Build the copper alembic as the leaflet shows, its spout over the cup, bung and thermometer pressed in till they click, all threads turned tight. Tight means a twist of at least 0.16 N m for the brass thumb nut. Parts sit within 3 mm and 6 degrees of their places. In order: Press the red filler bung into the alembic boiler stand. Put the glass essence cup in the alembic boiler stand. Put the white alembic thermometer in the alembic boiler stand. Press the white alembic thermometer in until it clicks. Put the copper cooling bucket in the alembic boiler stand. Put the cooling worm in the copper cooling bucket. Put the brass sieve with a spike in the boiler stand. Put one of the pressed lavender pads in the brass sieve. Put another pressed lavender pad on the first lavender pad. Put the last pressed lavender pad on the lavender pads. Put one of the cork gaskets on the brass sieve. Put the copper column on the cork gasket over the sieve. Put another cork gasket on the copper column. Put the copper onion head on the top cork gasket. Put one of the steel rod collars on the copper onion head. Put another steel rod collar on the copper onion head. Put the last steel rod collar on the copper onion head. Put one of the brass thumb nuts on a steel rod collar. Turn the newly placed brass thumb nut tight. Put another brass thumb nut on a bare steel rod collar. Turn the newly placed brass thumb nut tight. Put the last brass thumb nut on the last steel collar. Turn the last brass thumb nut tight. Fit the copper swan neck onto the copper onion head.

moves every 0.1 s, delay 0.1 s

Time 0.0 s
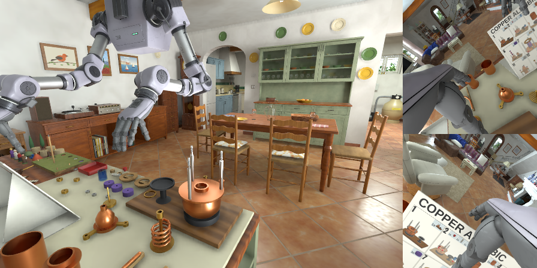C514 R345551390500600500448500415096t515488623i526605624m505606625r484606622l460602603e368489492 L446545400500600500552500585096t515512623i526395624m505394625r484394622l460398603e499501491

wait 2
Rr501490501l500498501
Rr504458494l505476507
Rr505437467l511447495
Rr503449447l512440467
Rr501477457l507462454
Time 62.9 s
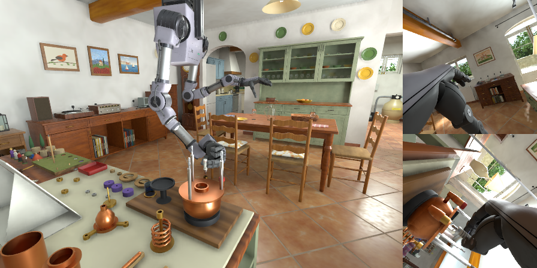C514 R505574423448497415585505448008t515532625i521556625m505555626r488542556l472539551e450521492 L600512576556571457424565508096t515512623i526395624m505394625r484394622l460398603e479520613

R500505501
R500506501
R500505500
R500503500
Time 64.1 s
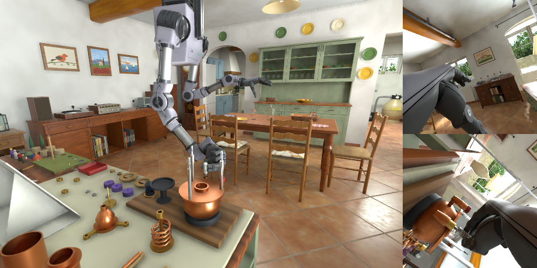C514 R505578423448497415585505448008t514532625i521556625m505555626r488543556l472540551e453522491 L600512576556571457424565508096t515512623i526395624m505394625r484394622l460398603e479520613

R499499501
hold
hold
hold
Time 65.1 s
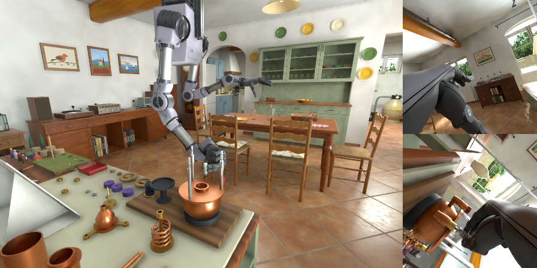C514 R505579423448497415585506448008t514532625i521555626m505555626r488543556l472540551e453522491 L600512576556571457424565508096t515512623i526395624m505394625r484394622l460398603e479520613

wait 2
R499502501
R500501500t504517495i499492497m500492496
Rt501506499i500497499m500497499
Rt500499500i500501500m500501500
hold
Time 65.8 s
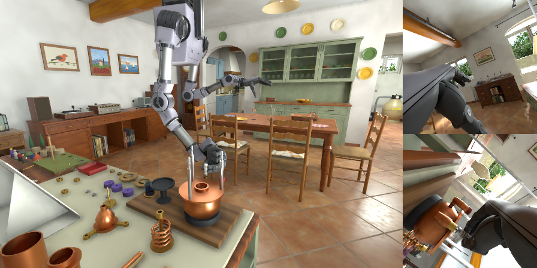C514 R505579423448497415585506448010t514531625i521556626m505555626r488543556l472540551e454522491 L600512576556571457424565508096t515512623i526395624m505394625r484394622l460398603e479520613

Ri500501500m500501500
Rt500500499i500501500m500501500
Rt500498500i500503500m500503500
Rt501495499i501508499m500509499r500499503l500499502
Rt501494500i501509500m500509500r500499505l500499504
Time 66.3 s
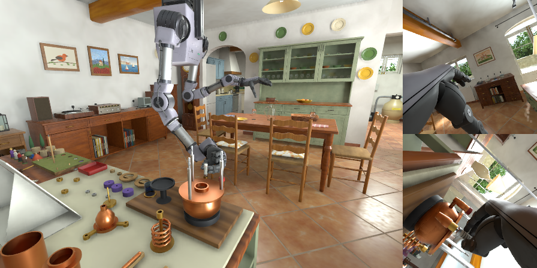C514 R505579423448498415585506448017t514528625i522560625m505560626r488543556l472540552e454522491 L600512576556571457424565508096t515512623i526395624m505394625r484394622l460398603e479520613

Rt501498500m500506500r500499505l500499504
Rt500501500i500503500r500499505l500499505
Rr500499505
R500500501r500499504l500499503
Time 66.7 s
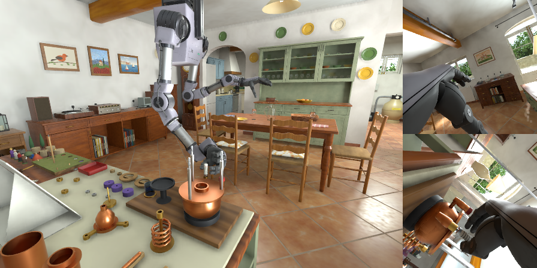C514 R505579423448498415585506448025t515526625i522567625m505566626r489541563l473539557e454522491 L600512576556571457424565508096t515512623i526395624m505394625r484394622l460398603e479520613

R504496507t500501500l500499502
R508492515
R510490518
R508492516
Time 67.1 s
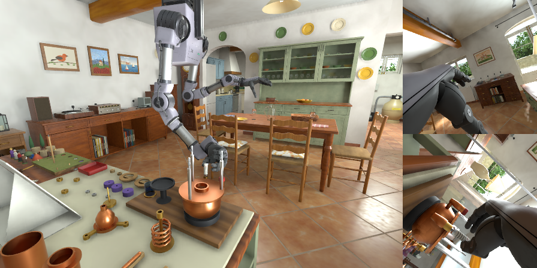C514 R508577428448498415585506448024t515527624i522567625m505566626r489540565l473538559e453522495 L600512576556571457424565508096t515512623i526395624m505394625r484394622l460398603e479520613

R505495509
hold
R500499499
Rr500500501
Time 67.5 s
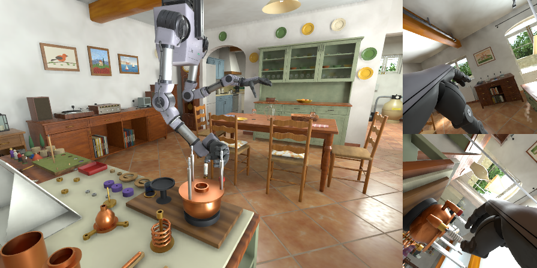C514 R509576430448498415585506448024t515527624i522567625m505566626r489540565l473538559e454522497 L600512576556571457424565508096t515512623i526395624m505394625r484394622l460398603e479520613

R500498500
R502491498503496503500
R505482495508492505500
R508479490512487508500
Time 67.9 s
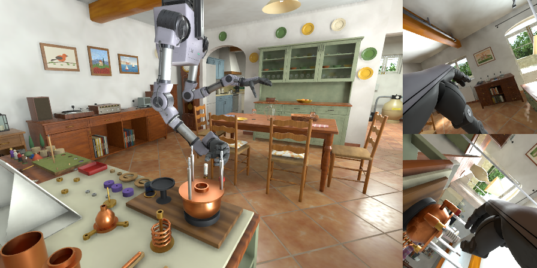C514 R510572429452500412587512453024t515527625i522567625m505566626r489540566l473538559e448521497 L600512576556571457424565508096t515512623i526395624m505394625r484394622l460398603e479520613

R513481487515483511500
R514485486516482512500
R514487486516482511500
R512489487516483511500
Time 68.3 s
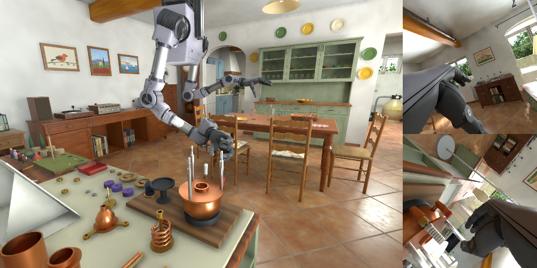C514 R516566423474516405592534480024t515527625i522567625m505566626r489540566l473538559e437518494 L600512576556571457424565508096t515512623i526395624m505394625r484394622l460398603e479520613

R511490488515483510500
R510492489514485509500
R509493489513485509500
R508493489513486509500
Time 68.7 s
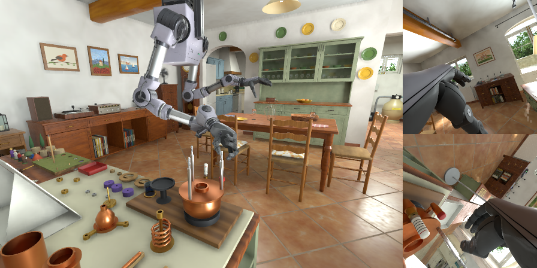C514 R521563418492533406588547510024t515527625i522567625m505566626r489540566l473538559e433516487 L600512576556571457424565508096t515512623i526395624m505394625r484394622l460398603e479520613

R508493490513486509500
R509493489514486510500
R509494488515485510500m500501500
R508493487516484511500
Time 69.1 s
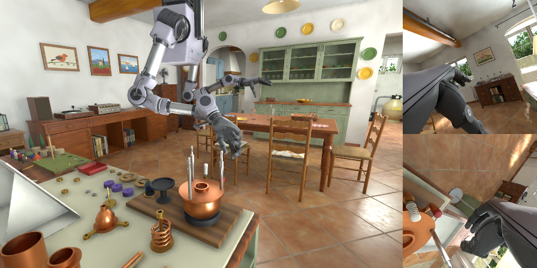C514 R525561414504548412578553533024t515527625i522567625m505566626r489540566l473538559e432514477 L600512576556571457424565508096t515512623i526395624m505394625r484394622l460398603e479520613

R506492486516484511500
R500491488516483511500
R493491491517483511500
R486493497518482512500
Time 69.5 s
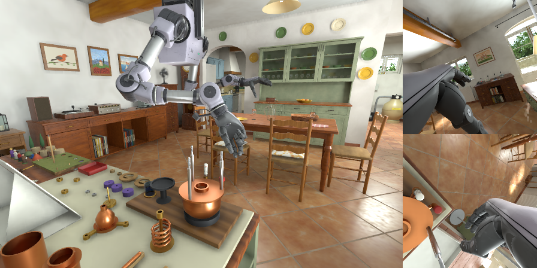C514 R526558409516570430555553565025t515527625i522567625m505567626r489540566l473538559e430498443 L600512576556571457424565508096t515512623i526395624m505394625r484394622l460398603e479520613

R483495502518482512500t500499500
R481498505518483512500
R481499505518483513500
R481499505518483513500
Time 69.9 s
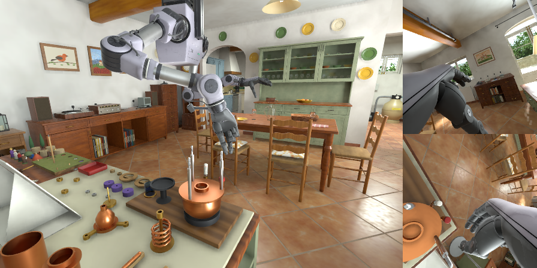C514 R519557412517587453526541587026t515526625i522567625m505567626r489540566l473538559e433472420 L600512576556571457424565508096t515512623i526395624m505394625r484394622l460398603e479520613

R481499507518482513500
R480500508518482512500
R479500509519482512500
R477501511518482513500
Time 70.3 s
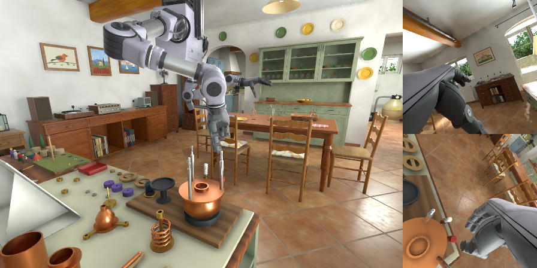C514 R511556416511598481496520598026t515526625i522567625m505567626r489540566l473538559e438471417 L600512576556571457424565508096t515512623i526395624m505394625r484394622l460398603e479520613

R476503512517483512500
R482510510512489509500
R489515506507494505500
R496513504
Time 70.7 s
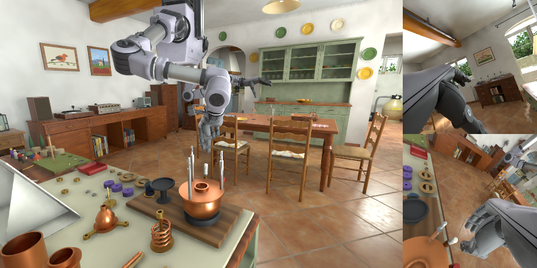C514 R503559421501600500477500597026t515526625i522567625m505567626r489540566l473538559e441483423 L600512576556571457424565508096t515512623i526395624m505394625r484394622l460398603e479520613

hold
R499501499
hold
R500502500500500501500
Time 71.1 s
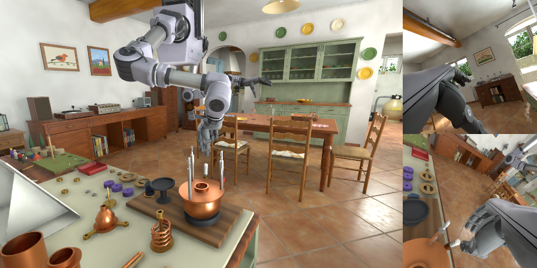C514 R503561421500600500477500597026t515526625i522567625m505567626r489540566l473538559e442485424 L600512576556571457424565508096t515512623i526395624m505394625r484394622l460398603e479520613

R500508500
R501516499
R500521498
R501523499
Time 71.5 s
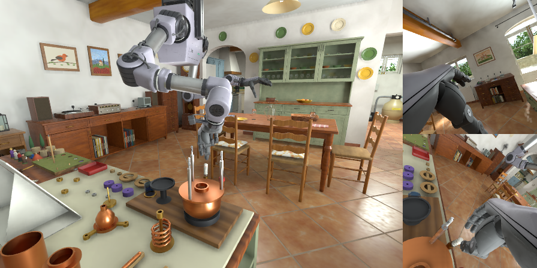C514 R503565421500600501476499597026t515526625i522567625m505567626r489540566l473538559e443489427 L600512576556571457424565508096t515512623i526395624m505394625r484394622l460398603e479520613

R500521500499500501500
R500518500
R500515499
R500513499
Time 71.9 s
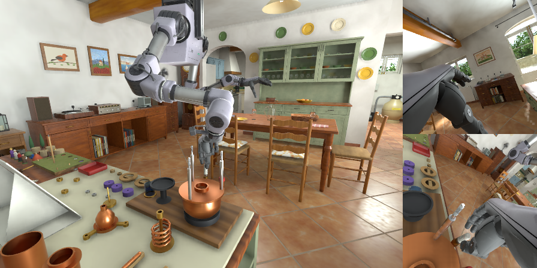C514 R503574421499600500477500597026t515526625i522567625m505567626r489540566l473538559e448498434 L600512576556571457424565508096t515512623i526395624m505394625r484394622l460398603e479520613

R500507500
R500502500
hold
Rt500502500i500499500m500497500
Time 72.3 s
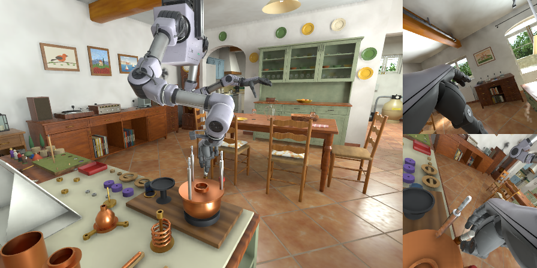C514 R503576421499600500477500597026t515526625i522567625m505567626r489540566l473538559e448500435 L600512576556571457424565508096t515512623i526395624m505394625r484394622l460398603e479520613

Rt500506500i500496500m500494500
hold
Rt500505500i500496500m500494499
Rt500505500i500495500m500494500
Rt500505500m500494500
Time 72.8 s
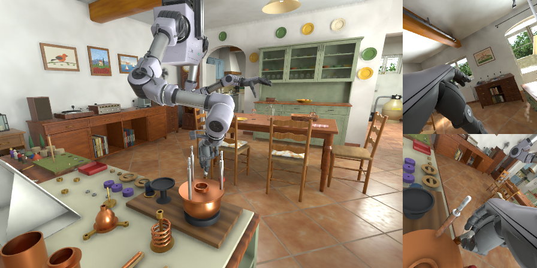C514 R503576421499600500477500597014t515532625i522562625m505560625r489540566l473538559e448500435 L600512576556571457424565508096t515512623i526395624m505394625r484394622l460398603e479520613

Rt500505500i500495500m500500499
Rt500500499i500495500m500501499
Rt500500499i500495500
Rt501511497i500496498m500494498r500500499
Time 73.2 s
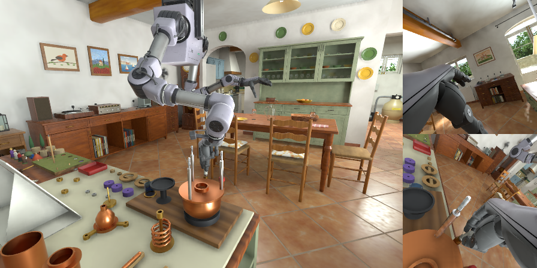C514 R503576421499600500477500597009t515534625i521557626m505559625r489540566l473538559e448500435 L600512576556571457424565508096t515512623i526395624m505394625r484394622l460398603e479520613

Rt503528489i499489495m500487494r500500497l500500498
Rt505536483i499485493m500484492
Ri499484493m500484492r500500497l500500497
Rm500483491r500500497
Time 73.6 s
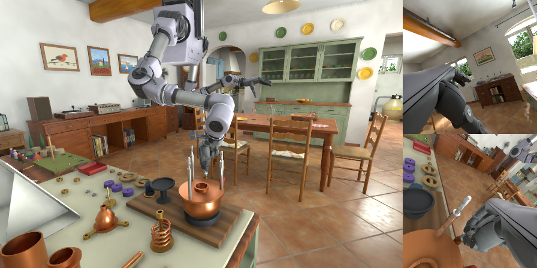C514 R503576421499600500477500597004t515538624i521556625m505558625r489540564l473538558e448500435 L600512576556571457424565508096t515512623i526395624m505394625r484394622l460398603e479520613

Rt505533483i499483492m500482490l500500498
Rm500481490r500500497l500500498
Rt505534482i499482492l500500498
Rt505536481m500480489r500501497l500501498
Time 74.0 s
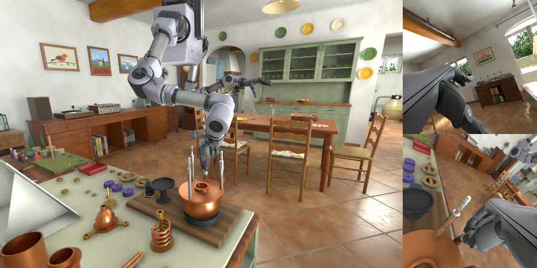C514 R503576421499600500477500597004t515539624i521556625m505558625r489540560l473538555e448500435 L600512576556571457424565508096t515512623i526395624m505394625r484394622l460398603e479520613

R499500500t505536480i499482491r500501497l500501498
R498501500t505537479i498481491m500479488l500501498
R498502500r500501498l500501498
R498504501t506539477i498480490m500477487
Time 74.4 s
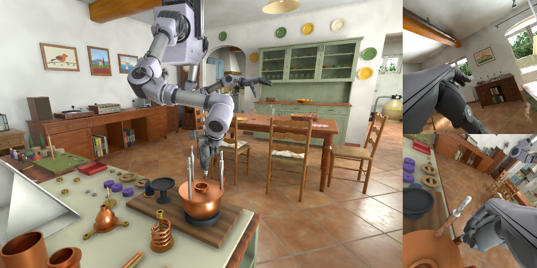C514 R503576421499600500477500597003t515539624i521556625m505559625r488542557l473539552e448500435 L600512576556571457424565508096t515512623i526395624m505394625r484394622l460398603e479520613

R497506501t507542474i498478489m500476486r500501499l500501499
R497508501m500476485l500501499
R497509501
R497510502500501501500t507541475m500475485
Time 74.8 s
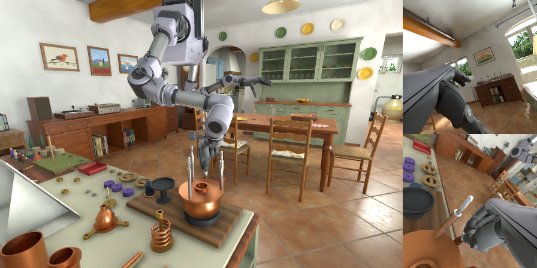C514 R503577421499600500476500597002t514540623i521556625m505559625r488543556l472540551e448500436 L600512576556571457424565508096t515512623i526395624m505394625r484394622l460398603e479520613

R497512502t507541474m500476487
R497513503
R497511503501500500500
R497513504
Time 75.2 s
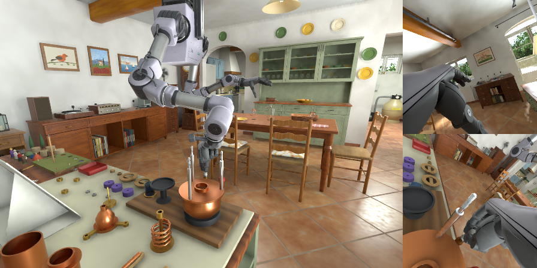C514 R502578421499600501477499597002t514540623i521555624m505559625r488543556l472540551e449501436 L600512576556571457424565508096t515512623i526395624m505394625r484394622l460398603e479520613

R497513504
hold
hold
R497509503
R498506502499500501500
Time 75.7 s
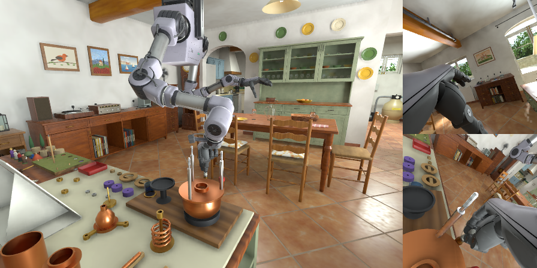C514 R502578421500600501477499597002t514540623i521555624m505560625r488543556l472540551e449501436 L600513576556571457424565508096t515512623i526395624m505394625r484394622l460398603e479520613

R499502500
R499499499499500500500t506533483i499484493m500481491
Rt502512496i500494498m500493497
R500500499t500499500i500500499m500500499
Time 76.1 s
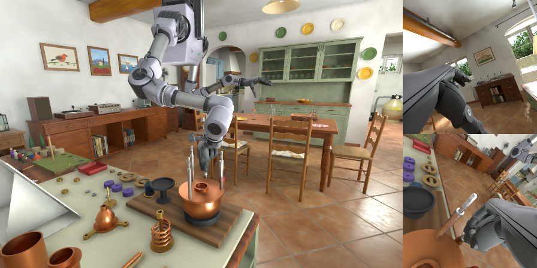C514 R502578421500600501477499597003t514540623i521556625m505560626r488543556l472540551e448500436 L600512576556571457424565508096t515512623i526395624m505394625r484394622l460398603e479520613

R500500499i500500499m500501500
hold
Rt500500499i500499500m500501500
Rt500498500i500502500m500502500
Rt500492500i501506500m500506499r500499503l500499502
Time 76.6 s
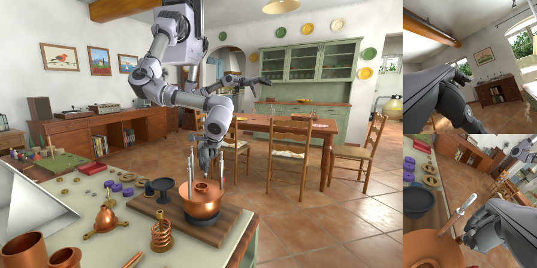C514 R502578421499600500477500597009t514537623i521559625m505563626r488543556l472540551e448500436 L600512576556571457424565508096t515512623i526395624m505394625r484394622l460398603e479520613

Rt501490501i501510500m500508499r500498506l500499504
Rm500505500r500497507l500499505
Ri500503500m500501500r500499506l500499505
Rm500497500r500500504l500499504
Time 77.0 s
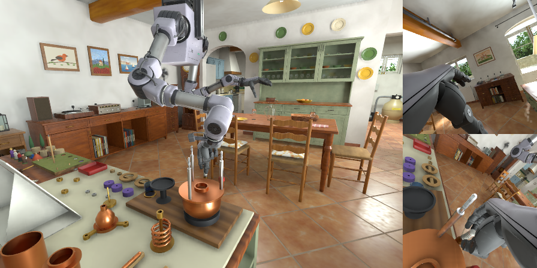C514 R502578421499600500477500597026t515528624i522568625m505569625r489540563l473539556e448500436 L600512576556571457424565508096t515512623i526395624m505394625r484394622l460398603e479520613

R500499500l500499503
R500491500r500500502l500499502
R500483500
R499480500
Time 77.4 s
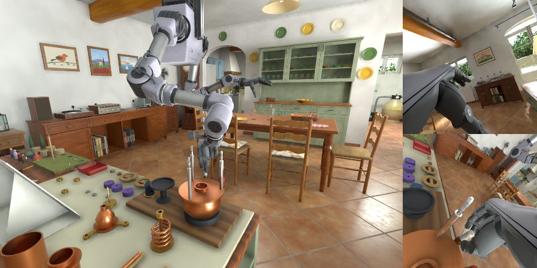C514 R502574421499600500477500597025t515527624i522567625m505567625r489540566l473537559e447498434 L600512576556571457424565508096t515512623i526395624m505394625r484394622l460398603e479520613

R500482500
R500489500
hold
hold
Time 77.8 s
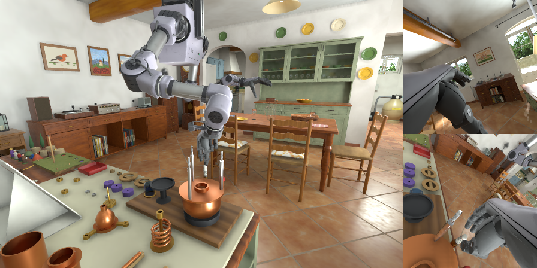C514 R502569421499600500477500597025t515527624i522567625m505567625r489540566l473537559e444493430 L600512576556571457424565508096t515512623i526395624m505394625r484394622l460398603e479520613

hold
R500488499500497500500
R500474499500494500500t500499500i500501500m500501500
R499464498500489500500
R497461498500484500500t500497500i500502500m500503500
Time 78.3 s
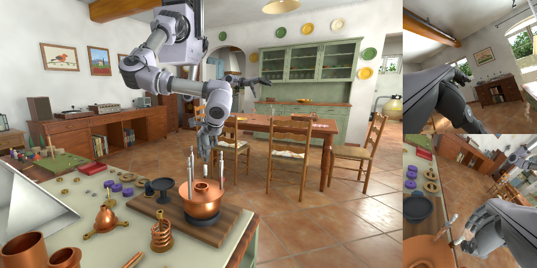C514 R502562420499600500471500596025t515527624i522567625m505567625r489540566l473537559e443486425 L600512576556571457424565508096t515512623i526395624m505394625r484394622l460398603e479520613

R495463496500482500500t500497500i500503500m500503500
R492466494500481501500
R487475489501481501500t500496500i500504500m500504500
R481485485501481500500t500498500i500502500m500502500
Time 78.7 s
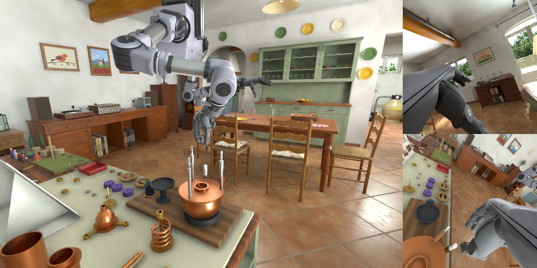C514 R500547419499600499447500585031t514524624i523570625m505570625r489540566l473537559e442473417 L600512576556571457424565508096t515512623i526395624m505394625r484394622l460398603e479520613

R478499483500481500500t501495500i500504500m500504500
R477510482500481500500t501498500i500502500m500501500
R478519484501482500500t500495500i500504500m500504500
R478521483500482500500t500498500i500502500m500502500
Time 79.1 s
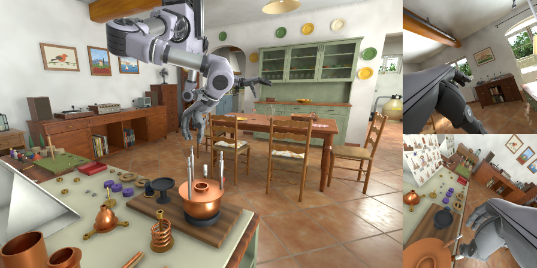C514 R492547412500600500428500569039t515520624i523574625m505574625r489540566l473537559e441468415 L600512576556571457424565508096t515512623i526395624m505394625r484394622l460398603e479520613

R476524482499482500500t500496500i500504500m500504500
R475524481499482501500t500499500i500501500m500502500
R477517482499486501500t500496500i500504500m500504500
R481509485499491500500t500493500i501507500m500507500
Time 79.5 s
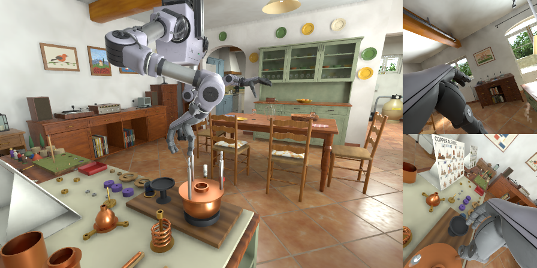C514 R481557404499600500411499546046t515517624i523577625m505578625r489540566l473537559e436476421 L600512576556571457424565508096t515512623i526395624m505394625r484394622l460398603e479520613

R488503489499495500500t500490500i501510500m500510500
Rt500489500i501511500m500511500
Rt500488500i501511500m500511500
Rt500488500i501510500m500511500
